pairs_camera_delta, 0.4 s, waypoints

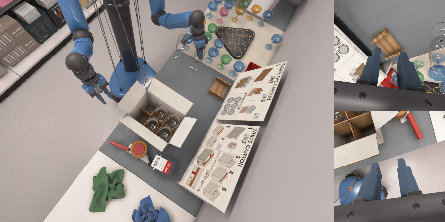R -298 -61 778, 19 55 81, -65 69 -32, 30. L 203 -340 968, 24 55 80, -10 -80 58, 30. Base. Camera 1105, 7 -32 -94

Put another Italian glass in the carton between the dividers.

R: position x=+0 y=+0 z=+0 | L: position x=+20 y=-43 z=+32 rotation rx=-5.8 ry=-15.2 rz=-19.8 | base forward=+0 left=+0 turn_left=+0.0
